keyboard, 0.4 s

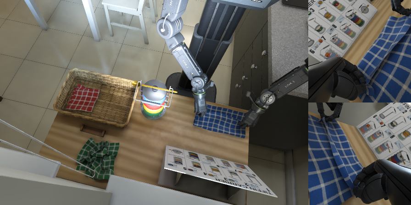R 293 1038 430, 0 100 0, 24 0 -97, 0, tips 14 36 102, 20 48 104, 6 48 103, -8 36 47, -19 35 43. L 515 1038 368, 0 100 -1, 57 1 82, 0, tips 13 -37 102, 20 -47 104, 5 -47 104, -9 -36 47, -18 -35 43. Base. Camera 1069, 4 91 42, 100 -4 0

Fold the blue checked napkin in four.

R> d2 f2 w5 L> d2 f1 w5 q1 l1
